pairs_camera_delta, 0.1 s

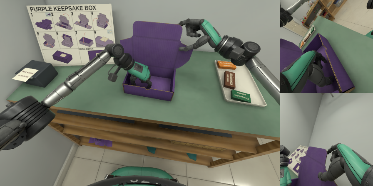R 162 -221 475, -82 0 58, -21 -93 -29, 48, tips 16 4 124, 15 89 125, 6 44 74, -10 40 66, -22 39 60. L 7 -38 601, 1 46 89, -98 -17 10, 34, tips 15 -13 124, 15 -81 125, 6 -44 75, -10 -40 66, -21 -39 60. Base. Head 3 47. Camera 471, 0 -61 -79

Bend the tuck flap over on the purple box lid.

R: position x=-1 y=-1 z=+3 rotation rx=+2.0 ry=+0.7 rz=-2.4 grip=+1 thumb thumb_x=+0 thumb_y=-1 thumb_z=+0 index index_x=+0 index_y=+0 index_z=+0 middle middle_x=+0 middle_y=+0 middle_z=-1 ring ring_x=+0 ring_y=+0 ring_z=+0 little little_x=+0 little_y=+0 little_z=+0 | L: position x=-3 y=+9 z=+12 rotation rx=-0.4 ry=-1.9 rz=+1.4 grip=+2 index index_x=+2 index_y=-3 index_z=+1 middle middle_x=+0 middle_y=+0 middle_z=-1 ring ring_x=+0 ring_y=+0 ring_z=+0 little little_x=+0 little_y=+1 little_z=-1 | base forward=+0 left=+0 turn_left=+0.0 | head pan=+0.2 tilt=+0.0
